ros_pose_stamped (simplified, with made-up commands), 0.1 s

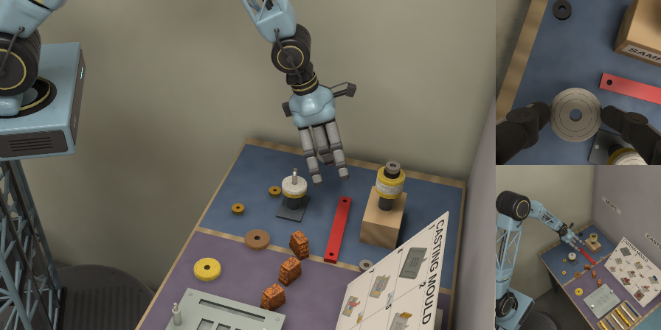R 738 -71 973, 34 -10 -94, -22 -98 3, 50, tips 0 -40 176, 30 107 171, 0 33 178, -30 103 172. Camera 404 -1133 1842, 10 76 -64, 99 -14 -1
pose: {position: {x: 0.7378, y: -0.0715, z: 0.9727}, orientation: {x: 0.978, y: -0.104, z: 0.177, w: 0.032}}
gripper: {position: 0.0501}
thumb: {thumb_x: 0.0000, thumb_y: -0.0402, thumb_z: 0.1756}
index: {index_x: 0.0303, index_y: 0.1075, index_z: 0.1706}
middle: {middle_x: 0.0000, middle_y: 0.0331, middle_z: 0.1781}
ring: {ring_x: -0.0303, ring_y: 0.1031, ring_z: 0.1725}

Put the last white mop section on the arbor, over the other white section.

pose: {position: {x: 0.7108, y: -0.0988, z: 1.0045}, orientation: {x: 0.979, y: -0.104, z: 0.174, w: 0.032}}
gripper: {position: 0.0355}
thumb: {thumb_x: 0.0000, thumb_y: -0.0289, thumb_z: 0.1738}
index: {index_x: 0.0303, index_y: 0.1066, index_z: 0.1711}
middle: {middle_x: 0.0000, middle_y: 0.0151, middle_z: 0.1728}
ring: {ring_x: -0.0303, ring_y: 0.0973, ring_z: 0.1750}
